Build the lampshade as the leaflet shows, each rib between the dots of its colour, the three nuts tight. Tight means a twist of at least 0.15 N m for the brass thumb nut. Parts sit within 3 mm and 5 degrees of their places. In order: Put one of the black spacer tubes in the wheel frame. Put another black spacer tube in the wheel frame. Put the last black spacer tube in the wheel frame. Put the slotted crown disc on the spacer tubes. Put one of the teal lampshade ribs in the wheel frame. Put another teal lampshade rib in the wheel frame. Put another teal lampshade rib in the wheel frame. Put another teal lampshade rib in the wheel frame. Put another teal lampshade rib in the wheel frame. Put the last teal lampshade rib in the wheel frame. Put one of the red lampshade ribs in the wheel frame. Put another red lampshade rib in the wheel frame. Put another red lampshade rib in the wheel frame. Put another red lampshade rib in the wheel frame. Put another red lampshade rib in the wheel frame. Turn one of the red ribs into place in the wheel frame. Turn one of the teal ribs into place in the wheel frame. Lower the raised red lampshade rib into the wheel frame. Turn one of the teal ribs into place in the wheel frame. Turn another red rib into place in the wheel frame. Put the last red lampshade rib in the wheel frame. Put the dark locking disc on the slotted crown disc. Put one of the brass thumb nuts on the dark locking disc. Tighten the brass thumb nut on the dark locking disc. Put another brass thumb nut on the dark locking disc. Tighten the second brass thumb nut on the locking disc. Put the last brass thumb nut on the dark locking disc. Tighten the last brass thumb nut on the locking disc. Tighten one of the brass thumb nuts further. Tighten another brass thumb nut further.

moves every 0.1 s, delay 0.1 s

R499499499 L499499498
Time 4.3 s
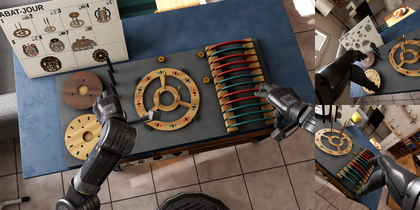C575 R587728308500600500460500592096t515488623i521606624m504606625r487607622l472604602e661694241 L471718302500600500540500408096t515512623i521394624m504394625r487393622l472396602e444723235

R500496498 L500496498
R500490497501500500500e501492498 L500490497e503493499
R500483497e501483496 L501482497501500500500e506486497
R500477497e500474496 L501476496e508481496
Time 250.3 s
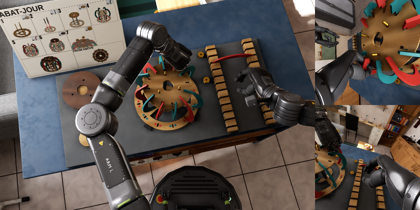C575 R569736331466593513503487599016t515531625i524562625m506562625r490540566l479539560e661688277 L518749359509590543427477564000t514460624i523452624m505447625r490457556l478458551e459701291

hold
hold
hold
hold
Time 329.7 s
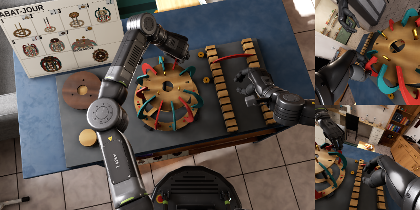C575 R569736331465593513502487599016t515531624i524562626m506562626r490540566l479539560e661682278 L519749361515598514407509537000t514463624i524447625m506448625r490457556l478458551e467701295

L500502499
hold
L500500498
hold
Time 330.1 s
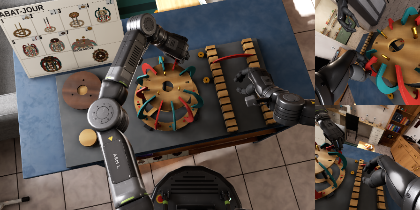C575 R569736331465593513502487599016t515531624i524562626m506562626r490540566l479539560e661682278 L519750361515598514407509537000t514463624i524447625m506448625r490457556l478458551e467702294

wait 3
L500499499
hold
hold
L500501499
L500502499
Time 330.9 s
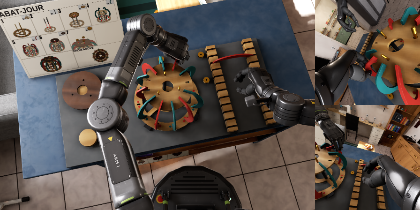C575 R569736331465593513502487599016t515531624i524562626m506562626r490540566l479539560e661682278 L519750361515598514407509537000t514463624i524447625m506448625r490457556l478458551e467702294

L500503499
L500502499t500489496i499504498m499507496
Lt500496499i500502499m500502499
Lt500501500i500499500m500499500
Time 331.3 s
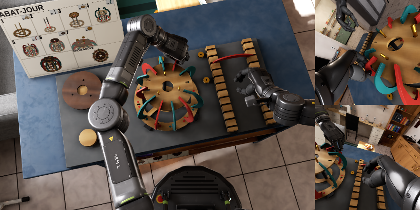C575 R569736331465593513502487599016t515531624i524562626m506562626r490540566l479539560e661682278 L519752361515598514407509537001t515463624i524447625m507447625r490457556l478458551e467703294

Lt500501500i500499500m500499500
Lt500502500i500498500m500498500
Lt500502500i500497500m500498500
Lt500505500i500493500m500493500r500501501l500501501
Lt500505500i500493500m500492500r500501502
Lt500503500m500493500r500502506l501502505
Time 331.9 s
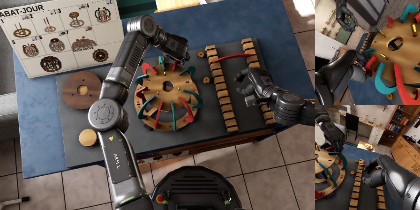C575 R569736331465593513502487599016t515531624i524562626m506562626r490540566l479539560e661682278 L519752361515598514407509537012t514468624i524441625m506442625r490458557l478459551e467703294

L499498498r500501504l501501504
L499491497i500499500r500502504
L498481496i500499500m500499500r500502503l501501503
L497470494498498499500r500501503
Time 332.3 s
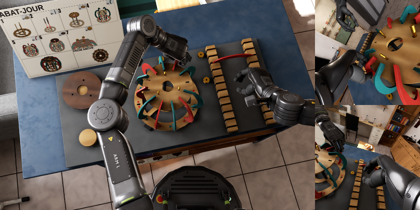C575 R569736331465593513502487599016t515531624i524562626m506562626r490540566l479539560e661682278 L519750361515598514407509537018t515470624i524437625m507437625r490460562l479460556e466701294

L494465493496494497500l500501502
L488471495492486494500r500499501l500500502
L483482497487479491500r500499501
L480489498485475489500r500499501e474504486
